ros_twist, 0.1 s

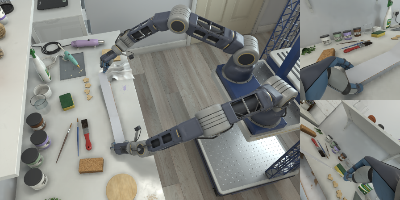R 894 -335 150, 40 23 -88, 83 32 46, 0, tips 10 36 105, 14 42 105, 5 38 53, -9 36 47. L 889 53 18, 3 -61 -79, -100 -5 0, 44, tips 13 -9 105, 20 -66 105, 6 -66 105, -8 -36 47. Camera 851 591 1083, -13 -58 -81, -97 24 -1

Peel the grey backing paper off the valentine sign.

right_twist: {linear: {x: -0.009, y: 0.027, z: 0.105}, angular: {x: -0.05, y: 0.03, z: -0.19}}
right_gripper: {position: 0.000}
right_thumb: {thumb_x: 0.000, thumb_y: 0.000, thumb_z: 0.000}
right_index: {index_x: 0.000, index_y: 0.000, index_z: 0.000}
right_middle: {middle_x: 0.000, middle_y: 0.000, middle_z: 0.000}
right_ring: {ring_x: 0.000, ring_y: 0.000, ring_z: 0.000}
left_twist: {linear: {x: 0.000, y: 0.000, z: 0.000}, angular: {x: 0.00, y: 0.00, z: 0.00}}
left_gripper: {position: 0.029}
left_thumb: {thumb_x: 0.000, thumb_y: 0.000, thumb_z: 0.000}
left_index: {index_x: 0.000, index_y: 0.000, index_z: 0.000}
left_middle: {middle_x: 0.000, middle_y: 0.000, middle_z: 0.000}
left_ring: {ring_x: 0.000, ring_y: 0.000, ring_z: 0.000}
